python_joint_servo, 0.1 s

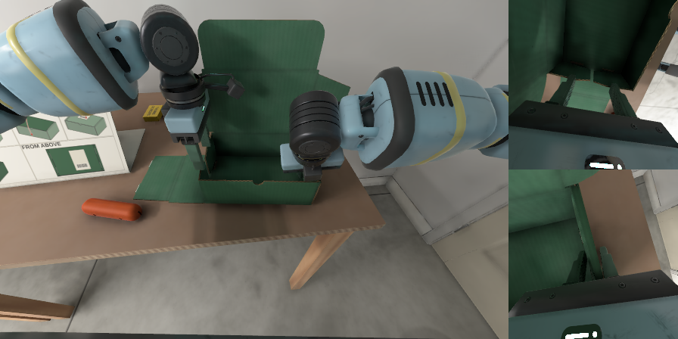R joints 130 28 -98 113 73 -95 86, 515 -127 24, 36 -22 -91, -6 -97 22, 26. L joints 129 30 -84 97 98 -98 -22, 514 118 89, 0 -1 -100, -100 1 0, 63. Torso joints 332. Base. Camera 213 1 371, 67 1 -75, 1 -100 0
right.servo_j([2.275, 0.488, -1.711, 1.972, 1.269, -1.652, 1.493])
right.gripper.move(0.026)
left.servo_j([2.257, 0.519, -1.466, 1.697, 1.710, -1.713, -0.383])
left.gripper.move(0.063)
torso.move(0.332)
base.move(0.000, 0.000, 0.000)

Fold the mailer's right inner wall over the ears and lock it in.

right.servo_j([2.282, 0.497, -1.716, 1.992, 1.232, -1.653, 1.495])
right.gripper.move(0.021)
left.servo_j([2.245, 0.520, -1.477, 1.703, 1.695, -1.701, -0.379])
left.gripper.move(0.062)
